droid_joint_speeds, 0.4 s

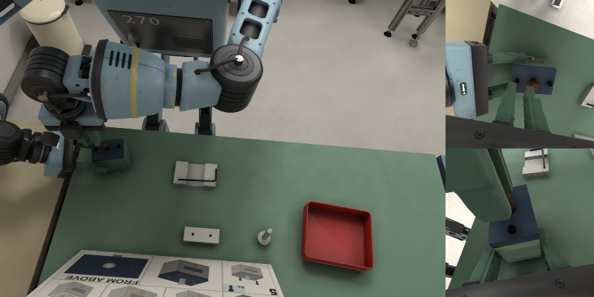R joints 90 50 -79 101 125 -58 -71, 451 -106 31, -19 80 -57, 97 23 0, 48. L joints 115 -6 -82 78 89 -99 -91, 450 -106 118, 2 1 -100, -10 100 1, 13. Torso joints 434. Base. Camera 768 176 740, -46 1 -89, -7 100 5

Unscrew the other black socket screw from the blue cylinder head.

[0.01, 0.00, 0.00, 0.01, 0.00, 0.00, 0.01, 0.65, -0.03, -0.01, -0.04, -0.01, -0.02, 0.05, -2.19, 0.89, -0.002, 0.000, 0.000, 0.000]
